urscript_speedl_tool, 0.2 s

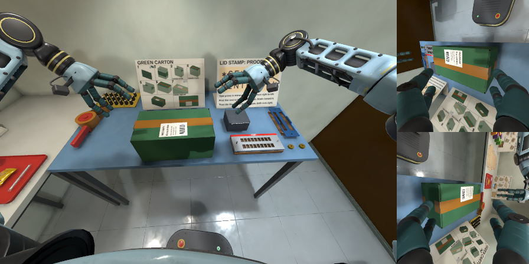R 108 271 391, -75 64 -17, -63 -77 -9, 104, tips 19 -60 131, 19 60 131, -19 60 131, -19 -60 131. L -268 264 363, 57 82 3, -82 57 -5, 104, tips 18 60 131, 19 -60 131, -19 -60 131, -19 60 131. Base. Head 6 49. Camera 580, 0 75 66, 100 0 0

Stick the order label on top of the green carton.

halt
